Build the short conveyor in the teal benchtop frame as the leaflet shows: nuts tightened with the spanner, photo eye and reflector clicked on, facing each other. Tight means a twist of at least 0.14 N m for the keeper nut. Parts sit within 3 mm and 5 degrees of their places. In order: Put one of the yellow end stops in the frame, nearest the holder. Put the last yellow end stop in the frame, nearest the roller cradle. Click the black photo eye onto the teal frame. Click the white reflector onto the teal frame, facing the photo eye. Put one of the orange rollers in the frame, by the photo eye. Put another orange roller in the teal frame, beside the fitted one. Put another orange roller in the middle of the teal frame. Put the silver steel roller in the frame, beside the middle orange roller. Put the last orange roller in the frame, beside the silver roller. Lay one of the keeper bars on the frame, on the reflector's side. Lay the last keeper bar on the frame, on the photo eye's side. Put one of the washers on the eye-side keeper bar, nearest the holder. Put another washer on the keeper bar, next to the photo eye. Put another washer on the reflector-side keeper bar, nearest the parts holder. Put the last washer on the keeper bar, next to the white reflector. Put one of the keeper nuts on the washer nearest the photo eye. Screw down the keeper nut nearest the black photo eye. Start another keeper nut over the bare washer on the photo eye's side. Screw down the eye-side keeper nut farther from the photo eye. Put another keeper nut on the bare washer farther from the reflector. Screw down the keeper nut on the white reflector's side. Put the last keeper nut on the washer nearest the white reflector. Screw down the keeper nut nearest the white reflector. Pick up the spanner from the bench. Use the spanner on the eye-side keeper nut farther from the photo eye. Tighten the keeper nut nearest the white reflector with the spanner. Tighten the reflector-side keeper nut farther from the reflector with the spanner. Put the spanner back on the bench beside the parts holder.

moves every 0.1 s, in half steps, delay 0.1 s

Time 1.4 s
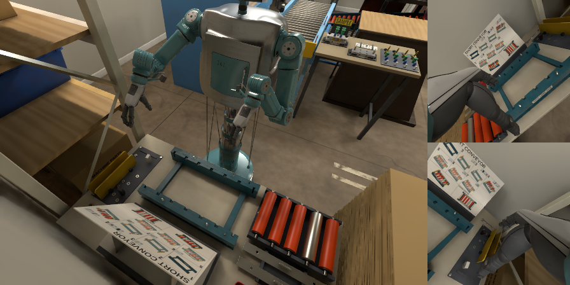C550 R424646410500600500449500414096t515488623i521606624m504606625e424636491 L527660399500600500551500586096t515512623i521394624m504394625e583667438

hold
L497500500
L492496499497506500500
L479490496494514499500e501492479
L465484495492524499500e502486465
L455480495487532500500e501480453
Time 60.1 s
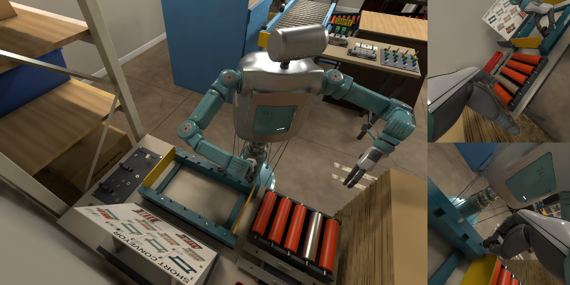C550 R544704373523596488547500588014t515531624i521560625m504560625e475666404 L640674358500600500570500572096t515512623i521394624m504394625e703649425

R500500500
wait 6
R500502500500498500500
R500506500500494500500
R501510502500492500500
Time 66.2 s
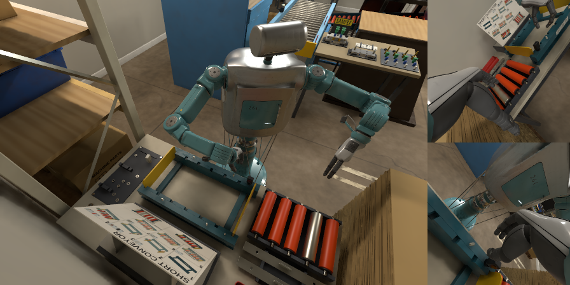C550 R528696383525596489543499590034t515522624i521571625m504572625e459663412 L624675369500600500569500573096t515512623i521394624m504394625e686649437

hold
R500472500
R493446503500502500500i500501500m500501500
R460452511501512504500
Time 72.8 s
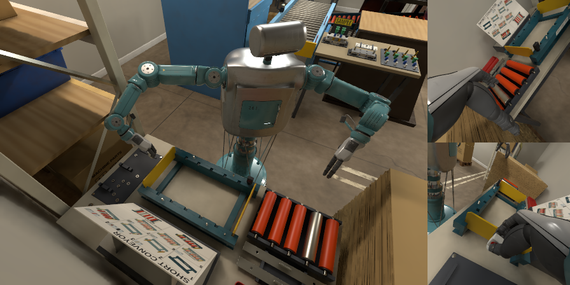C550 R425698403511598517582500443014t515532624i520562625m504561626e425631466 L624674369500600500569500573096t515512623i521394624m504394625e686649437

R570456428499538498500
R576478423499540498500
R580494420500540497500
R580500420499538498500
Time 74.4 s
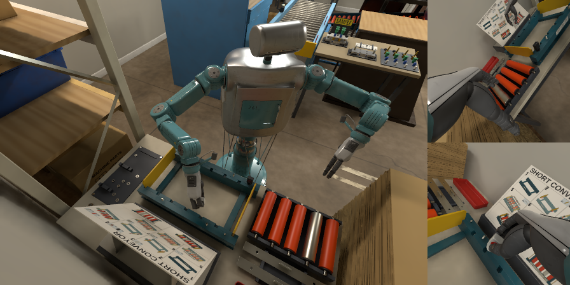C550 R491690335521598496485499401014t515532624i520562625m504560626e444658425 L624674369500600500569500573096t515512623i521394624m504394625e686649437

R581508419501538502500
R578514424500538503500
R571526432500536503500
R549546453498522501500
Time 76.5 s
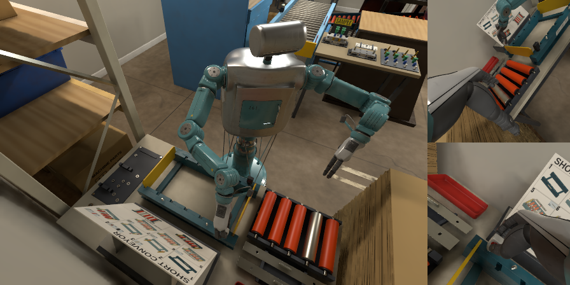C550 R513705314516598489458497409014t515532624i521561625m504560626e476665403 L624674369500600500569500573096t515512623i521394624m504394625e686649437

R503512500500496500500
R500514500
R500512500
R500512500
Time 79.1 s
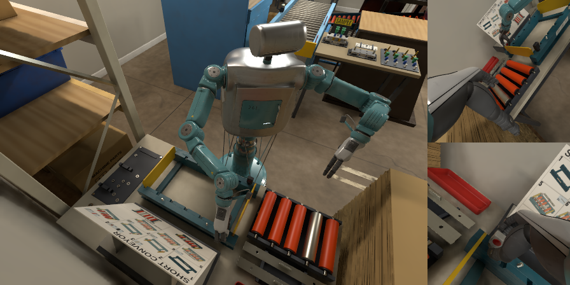C550 R513711314515598490460497408034t515523624i521571625m504572625e476667404 L624674369500600500569500573096t515512623i521394624m504394625e686649437

R495430517501496502500
R493424536503492503500
R488436561505486506500
R484452582506480508500e431484530
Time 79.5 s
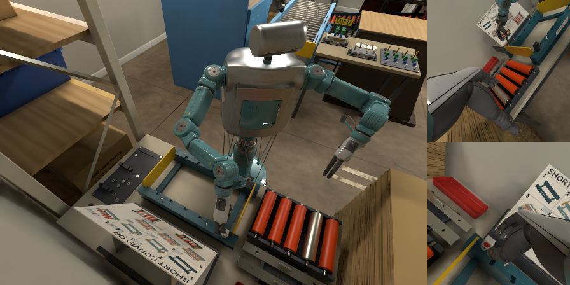C550 R512697319514599491464497407034t515523624i521571625m504572625e472662404 L624674369500600500569500572096t515512623i521394624m504394625e686649437

R482462592506478508500e428484535
R481464595506478508500e433484538
R483464596506476511500e439482539
R483462596506476511500
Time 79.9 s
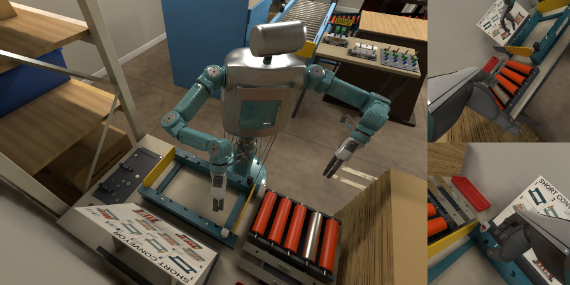C550 R508688339509600496479498402034t515523624i521571625m504572625e457659411 L624674369500600500569500572096t515512623i521394624m504394625e686649437

R482464592505478509500
R482466586506480508500
R486470575506482508500
R491476562505484506500
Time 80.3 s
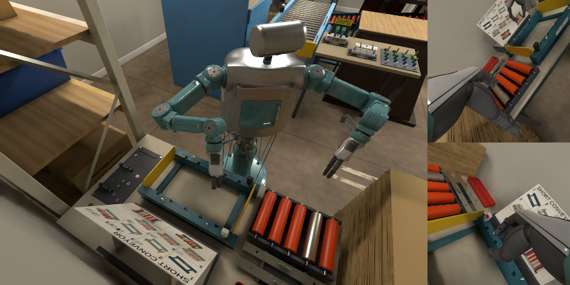C550 R505681357503600500495500400034t515523624i521571625m504572625e447655420 L624674369500600500569500572096t515512623i521394624m504394625e686649437

R492484545504488505500
R494490528503494503500
R497494513
hold
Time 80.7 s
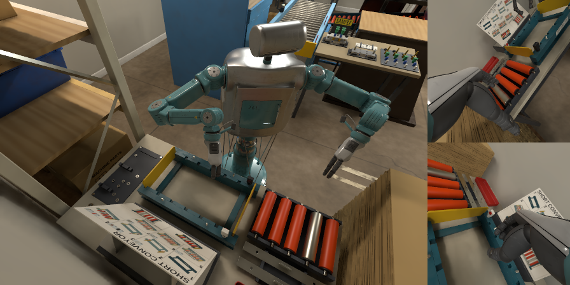C550 R503678366499600501502501400034t515523624i521571625m504572625e442653424 L624674369500600500569500573096t515512623i521394624m504394625e686649437

hold
R500502500500498500500
hold
R500500500500500500500
hold
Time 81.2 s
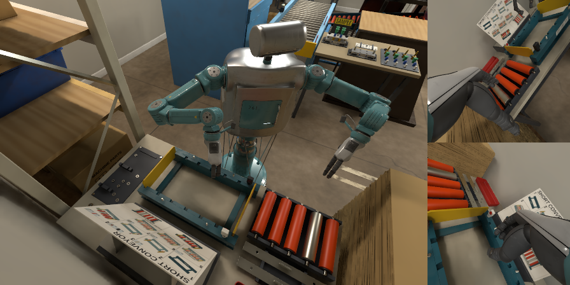C550 R503678366499600501503501400034t515523624i521571625m504572625e442652424 L624674369500600500569500572096t515512623i521394624m504394625e686649437

B500501495
B500502485
B500503474
B500503465
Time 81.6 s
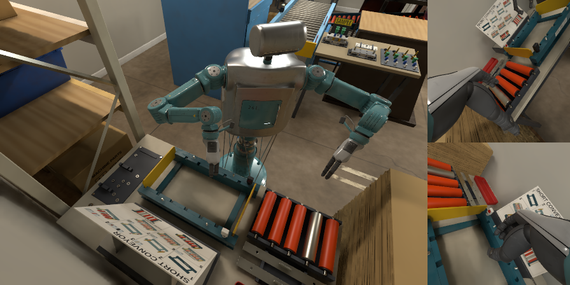C550 R500677368499600501499501400034t515523624i521571625m504572625e441652426 L621674367500600500571500570096t515512623i521394624m504394625e686649434

B499504456
B499505447
B499506439
B499507433
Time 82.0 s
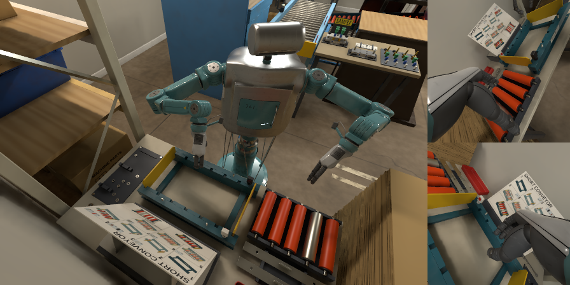C550 R485677378500600501485501401034t515523624i521571625m504572625e436652443 L605674360500600500580500559096t515512623i521394624m504394625e680649419

B499507428
B500507424
B500507422
B499508421
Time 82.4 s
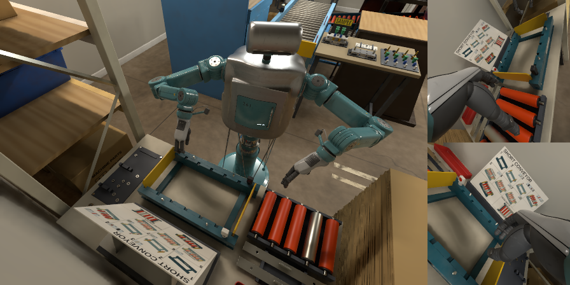C550 R466677398500600501463501407034t515523624i521571625m504572625e432652471 L579674354500600500592500540096t515512623i521394624m504394625e665649395

B499508422
B499507424
B499507427
B499507432
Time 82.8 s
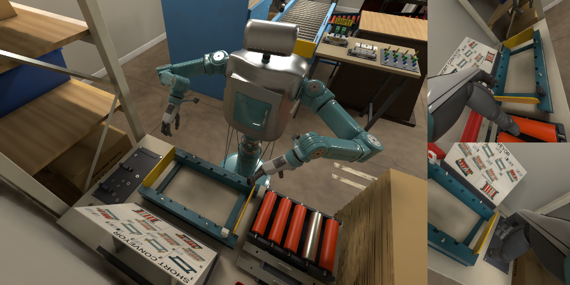C550 R451677423500600501442501418034t515523624i521571625m504572625e436652502 L550674353500600500598500517096t515512623i521394624m504394625e643649373

B499506438
B500505445
B500505453
B499504462
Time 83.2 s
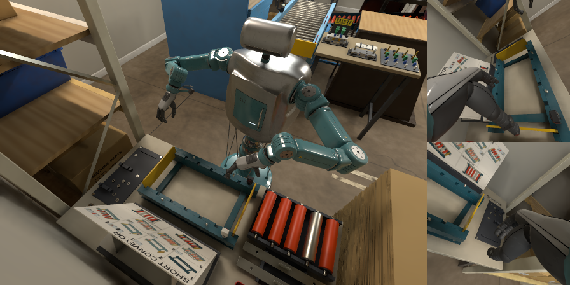C550 R444677444500600501428501430034t515523624i521571625m504572625e444652526 L528674358500600500600500499096t515512623i521394624m504394625e622649359

B499502472
B500501482
B500501492
hold
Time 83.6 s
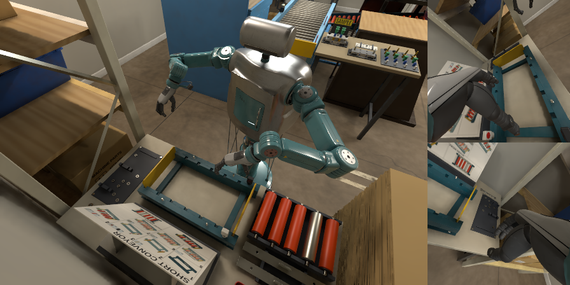C550 R442677454501600501423501436034t515523624i521571625m504572625e449652537 L519674361500600500600500491096t515512623i521394624m504394625e612649354

hold
hold
hold
hold
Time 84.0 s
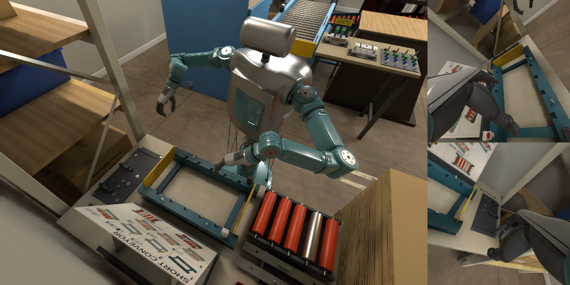C550 R442677453501600501423501436034t515523624i521571625m504572625e449652537 L520674361500600500600500491096t515512623i521394624m504394625e612649354

hold
L500472500
L506452498500502500500t500498501i500502501m500503500
L530472486498508494500t500492501i500508501m500508500
L560510472494516489500t500489501i500511501m500512500
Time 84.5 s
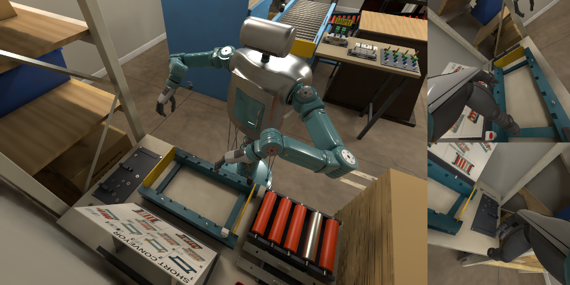C550 R442677453501600501423501436034t515523624i521571625m504572625e449652537 L520669361500600500600500491096t515512623i521395624m504394625e611648354

L577538461493522488500t500488500i500513500m500512500
L581552460493526485500t500488500i500511500m500512500
L581558463492526483500t500494500i500503500m500502500
L579560464490526485500t500480499i500512500m500508499
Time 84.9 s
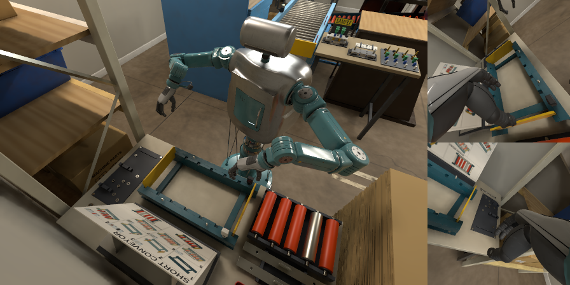C550 R442677453501600501423501436034t515523624i521571625m504572625e449652537 L535675353508600495597491477073t515497624i521410625m504409625e621646356

L581560463489526486500t500498500i500502500m500503500
L578560463489524486500t500488500i500508500m500506500
L567564469491522489500t500507501i500497500m500500501
L551570477492518491500t500505500m500499500
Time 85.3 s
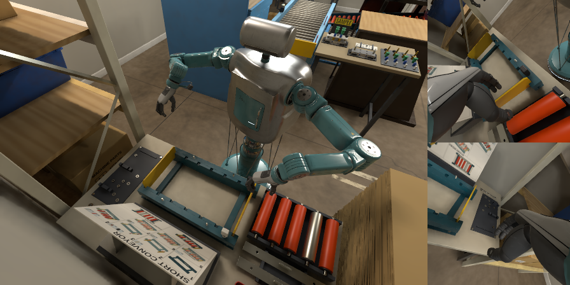C550 R442677453501600501423501436034t515523624i521571625m504572625e449652537 L552688345516598485589479460057t515487624i521416626m504414625e632644360

L531574485
L517576492
L506574498i500499500
L502566499t500501500
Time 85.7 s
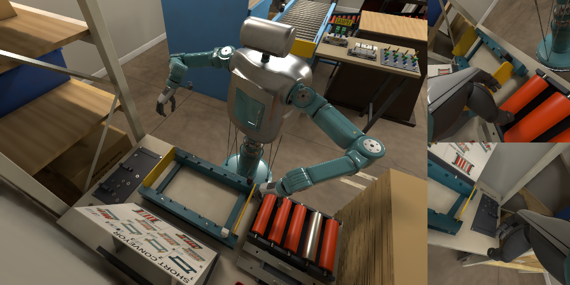C550 R442677453501600501423501436034t515523624i521571625m504572625e449652537 L560703341519596480585474454063t515492624i521414626m504414625e636644362

L500550500
L498532501
L498516501
hold
